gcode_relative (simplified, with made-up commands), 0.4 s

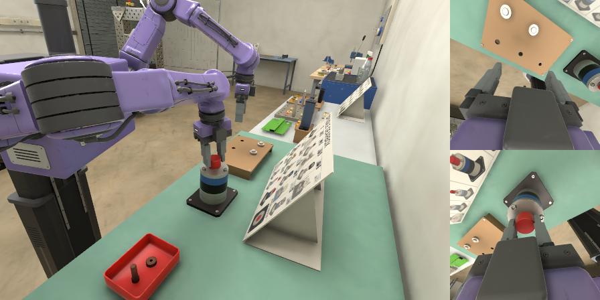R 450 25 147, 7 7 -100, -73 -68 -10, 38. L 491 310 197, 0 0 -100, 0 -100 0, 94. Base. Camera 562 -557 488, -12 88 -46, 98 17 7

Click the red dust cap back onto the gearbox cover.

T1 G91 G1 X2.8 Y1.8 Z-1.0 A-3.3 B2.9 C23.1 S0.0
